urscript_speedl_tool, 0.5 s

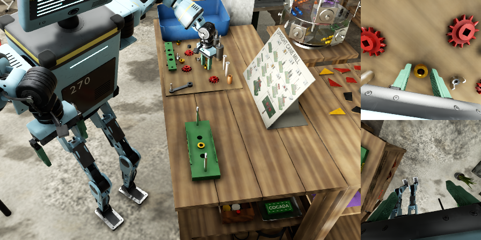R -334 622 528, 0 100 0, -63 0 -78, 110. L 105 980 1402, 1 100 0, -57 0 82, 44. Base. Camera 1012, -3 71 71, 100 4 0

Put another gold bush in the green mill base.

speedl(in_tool([0.000, 0.000, 0.000, 0.00, 0.00, 0.00]), a=5) # right
rq_move(0) # right
speedl(in_tool([0.000, 0.000, 0.000, 0.00, 0.00, 0.00]), a=5) # left
rq_move(254) # left
set_base([0.000, 0.000, 0.000])
